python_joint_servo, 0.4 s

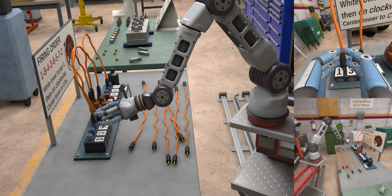R joints 33 32 120 31 -47 84, 843 -455 138, 53 -79 -30, -85 -52 -14, 4, tips 18 -11 147, 18 8 147, -18 13 146, -18 -14 146. Torso joints 307. Base. Camera 1684 408 773, -72 -54 -43, -57 82 -8
arm.servo_j([0.572, 0.560, 2.087, 0.540, -0.821, 1.458])
arm.gripper.move(0.004)
arm.move_thumb(0.018, -0.011, 0.147)
arm.move_index(0.018, 0.008, 0.147)
arm.move_middle(-0.018, 0.013, 0.146)
arm.move_ring(-0.018, -0.014, 0.146)
torso.move(0.307)
base.move(0.000, 0.000, 0.000)

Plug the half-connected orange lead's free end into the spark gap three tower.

arm.servo_j([0.521, 0.707, 1.993, 0.721, -1.200, 1.284])
arm.gripper.move(0.000)
arm.move_thumb(0.018, 0.016, 0.132)
arm.move_index(0.018, -0.028, 0.122)
arm.move_middle(-0.018, -0.021, 0.125)
arm.move_ring(-0.018, 0.020, 0.126)
